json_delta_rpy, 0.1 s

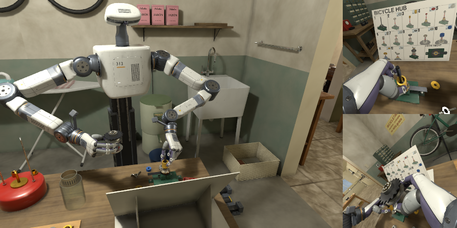R 451 -178 998, 16 96 -22, 99 -17 -4, 32, tips 13 20 124, 24 66 125, 6 67 125, -10 43 56, -22 42 51. L 499 38 863, 8 -45 -89, -99 -17 0, 14, tips 15 -27 124, 15 -67 125, 7 -45 63, -10 -42 56, -22 -42 51. Base. Camera 1230 -329 1470, -81 44 -40, 47 88 1

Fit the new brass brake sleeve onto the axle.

{"right": {"grip": 0.18}, "left": {"position": {"x": 0.6, "y": -0.1, "z": -3.8}, "grip": 0.00}}
